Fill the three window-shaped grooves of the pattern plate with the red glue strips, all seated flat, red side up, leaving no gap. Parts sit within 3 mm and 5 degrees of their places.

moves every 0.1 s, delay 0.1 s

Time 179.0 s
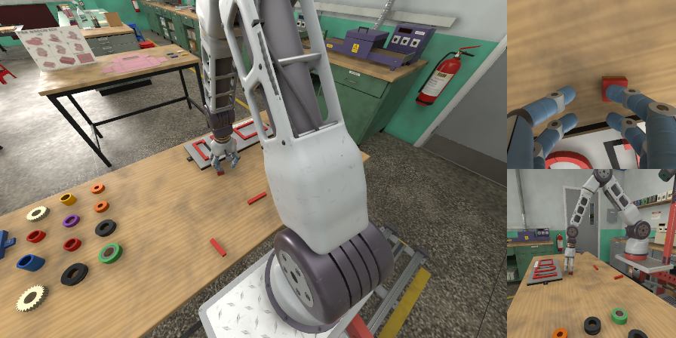C547 R470633383494599513407500462034t518474647i518525646m482525647r482475647e495489333 E464547

R499496500499500499500
R495498501498500499500i500500499
R490499503496500498500
R486498504494500497500i500499500
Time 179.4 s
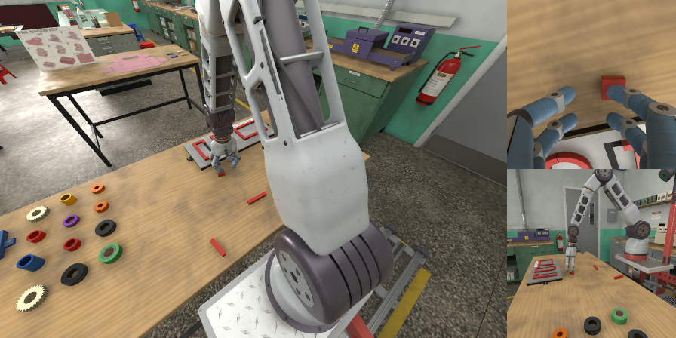C547 R469632383496599511407500462036t518474647i518526647m482525647r482475647e494489333 E464547

R485499504494500498500
R488500503495500498500
R494500502497500499500
R498500501
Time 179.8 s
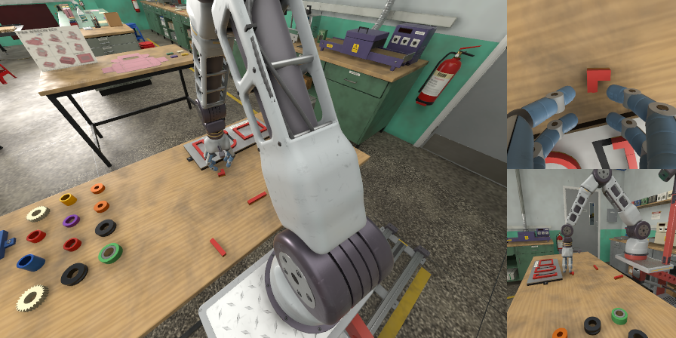C547 R463631384499600503407500462035t518474647i518525647m482525647r482475647e491492335 E464547

hold
hold
hold
R501506500t500504500i500496500m500496500r500503500
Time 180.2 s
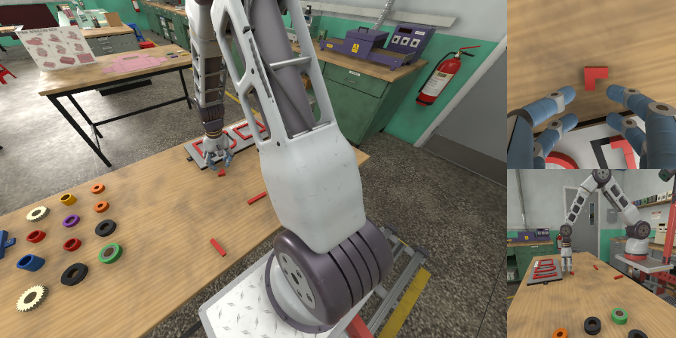C547 R463631384499600502407500462035t518474647i518525647m482525647r482475647e491492335 E464547

R502512499500501500500t500506500i500495500m500495500r500505500
R501513499t500506500i500494500m500495500r500505500
R500508500t500506500i500494500m500495500r500505500
R500504500t500506500i500494500m500495500r500505500
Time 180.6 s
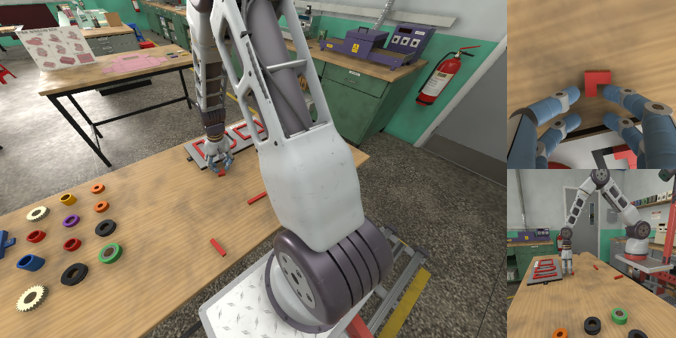C547 R463636384499600502407500463022t518481647i518519647m482520647r482480647e490494337 E464547

Rt500506500i500494500m500495500r500505500
Rt500506500i500494500m500495500r500505500
Rt500506500i500494500m500495500r500505500
Rt500501500i500499500m500495500r500505500
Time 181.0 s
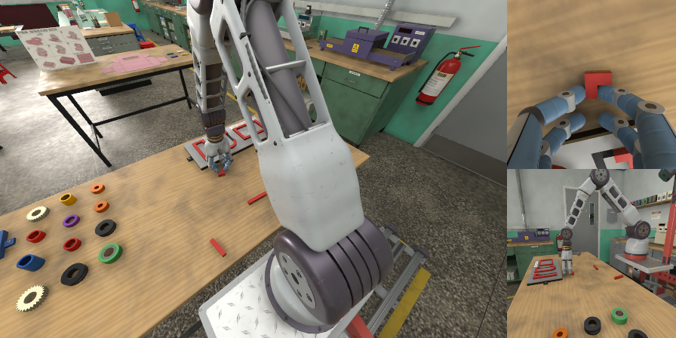C547 R464636384499600502407500463011t518487647i518514647m482514647r482486647e490494337 E464547

Rt500500499m500495500r500505500
Rm500495500r500505500
Ri500499499m500495500r500505500
Rm500495500r500505500
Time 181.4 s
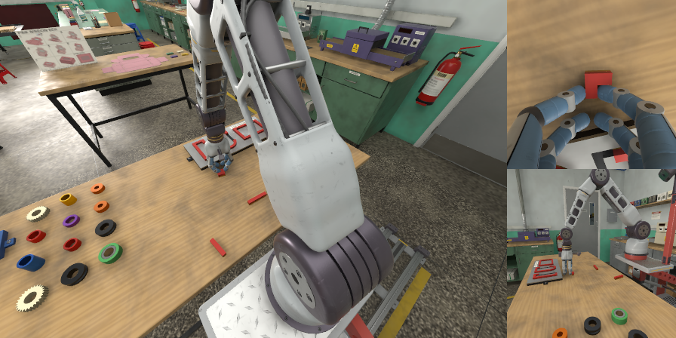C547 R464636384499600502407500463012t518487647i518514647m482509647r482491647e490494337 E464547

Rt500502499i500496498m500497499r500502499
Rt500507497i500489496m500492496r500507496
Rt500511496i500484494m500487493r500513493
Rt500512495i500482493m500486492r500515492
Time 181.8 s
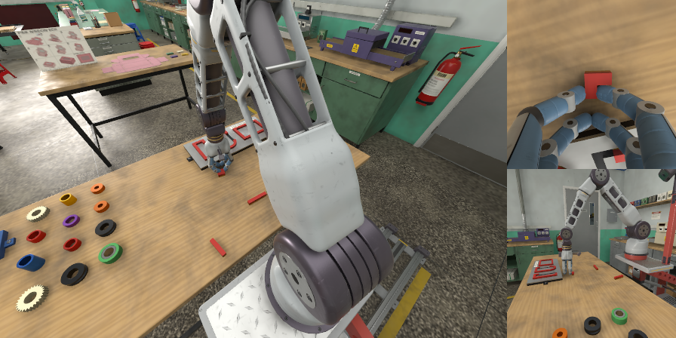C547 R464636384499600502407500463009t518488646i518512646m482506646r482494646e490494337 E464547

Ri500483493m500486493
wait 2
R500494500
R500487501
R500478501
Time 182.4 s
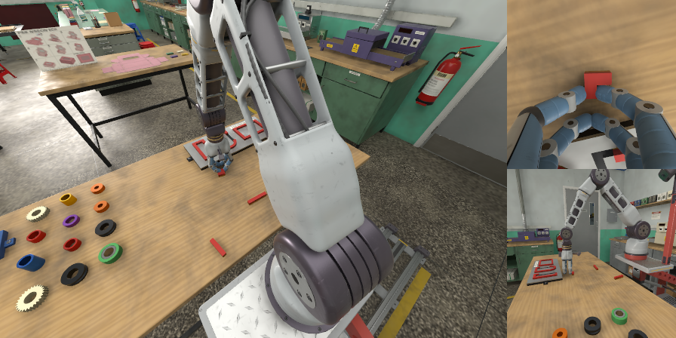C547 R464634384499600502407500463008t518488646i518512646m482505645r482494645e490493336 E464547

R498474503500499500500
R492479513499496499500
R485489526498492499500
R477499540497488498500
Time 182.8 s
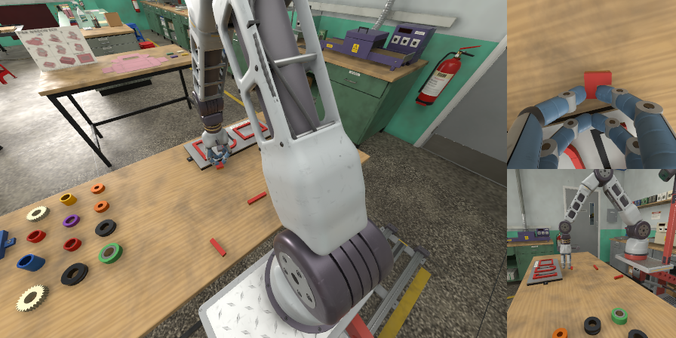C547 R461625388500600502409500459008t518488646i518512646m482505645r482494645e491492335 E464547

R473504548497485498500
R476509543497487498500
R483508530498491499500
R491506516499495500500
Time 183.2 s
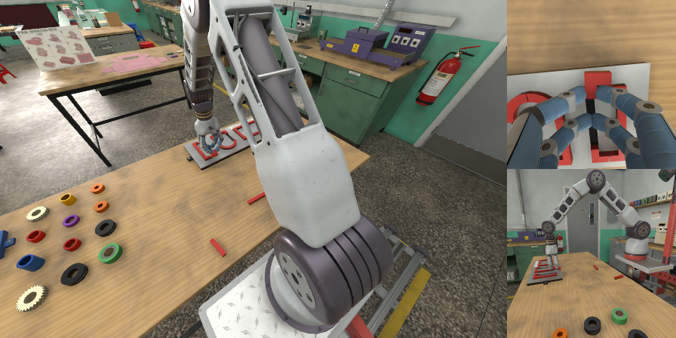C547 R452627406503600497418501443008t518488646i518512646m482505645r482494645e485505345 E464547

R497503505
R499501501
hold
hold
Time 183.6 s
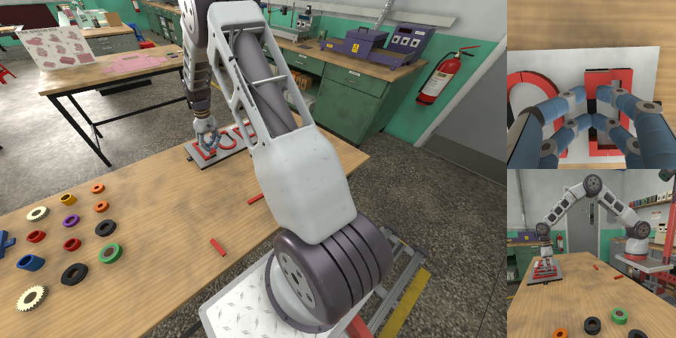C547 R450629408503600497420500440008t518488646i518512646m482505645r482494645e484506347 E464547

hold
R501502500501500502500
R501504500502500503500
R500506500
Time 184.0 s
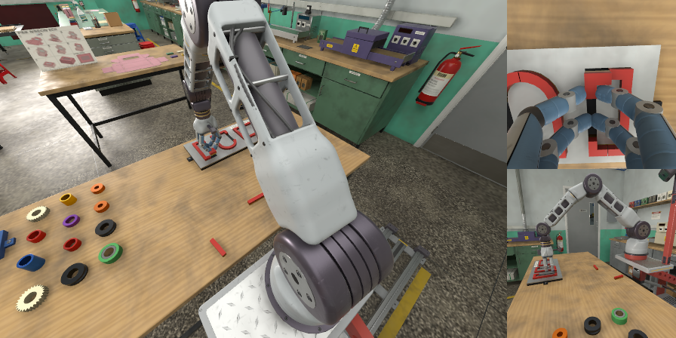C547 R450629408500600498420499440008t518488646i518512646m482505645r482494645e485506346 E464547

R500507500
R500507500
R500506500
R500504500
